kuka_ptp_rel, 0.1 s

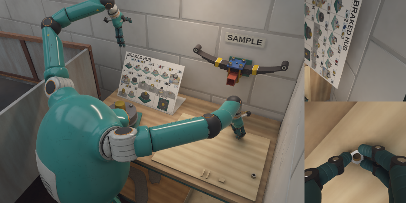R joints 87 49 -91 51 -88 62 -44, 657 -348 30, 25 -11 -96, -41 -91 0, 10, tips 0 -14 145, 12 12 147, -12 14 146. L joints 149 81 -118 88 -72 80 57, 518 356 438, 48 10 -87, 76 44 47, 126, tips 0 86 138, 12 -85 140, -12 -86 139. Torso joints 484. Base. Camera -316 -777 1010, 53 60 -61, 73 -68 -4

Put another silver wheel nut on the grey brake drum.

R: PTP_REL {A1 1.19, A2 1.19, A3 -1.19, A4 3.61, A5 -0.14, A6 0.20, A7 2.90}
R: GRIP(0.0)
L: PTP_REL {A1 -0.09, A2 -0.03, A3 -0.02, A4 0.00, A5 0.01, A6 -0.05, A7 0.00}
